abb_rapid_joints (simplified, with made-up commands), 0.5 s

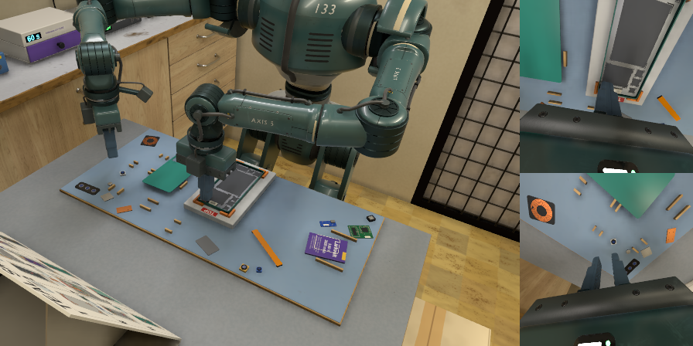R joints 80 56 -84 104 -96 89 -93, 454 -267 70, 0 0 -100, 63 78 0, 20. L joints 80 10 -89 86 80 -89 76, 443 -25 43, 0 0 -100, 1 100 0, 0. Torso joints 439. Base. Camera 996 342 616, -72 -33 -61, -46 88 8
T_ROB_R: MoveAbsJ [80.2,56.1,-83.9,104.2,-96.1,89.3,-93.0], v10, fine, tool0;
T_ROB_R: g_MoveTo 20.4;
T_ROB_L: MoveAbsJ [80.1,9.7,-89.0,86.4,80.1,-88.8,76.2], v10, fine, tool0;
T_ROB_L: g_MoveTo 0.0;
Set_torso [438.7];
Set_base [0.0,0.0,0.0];

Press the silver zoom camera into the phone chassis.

T_ROB_R: MoveAbsJ [78.1,53.3,-84.9,103.9,-98.3,87.3,-90.4], v60, fine, tool0;
T_ROB_L: MoveAbsJ [81.9,12.0,-87.4,87.9,81.9,-90.6,71.6], v60, fine, tool0;
T_ROB_L: g_MoveTo 22.0;
